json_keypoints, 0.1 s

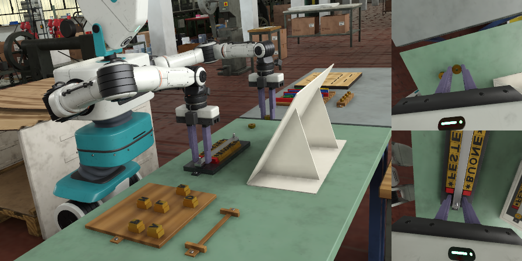R 393 -58 28, 0 0 -100, 99 -13 0, 34. L 492 384 39, 0 0 -100, 97 -23 0, 29. Camera 908 -1158 496, -41 86 -30, 91 40 -10
{"right": {"points": [393.5, -57.4, 147.7, 366.5, -54.1, 27.7, 420.3, -61.3, 27.7]}, "left": {"points": [491.4, 383.9, 158.6, 515.4, 378.1, 38.6, 468.0, 389.4, 38.5]}}

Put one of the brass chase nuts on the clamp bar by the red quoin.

{"right": {"points": [393.3, -61.2, 177.8, 362.5, -58.4, 57.7, 424.4, -64.5, 57.8]}, "left": {"points": [484.0, 348.4, 187.1, 502.6, 343.9, 67.2, 465.8, 352.8, 67.1]}}
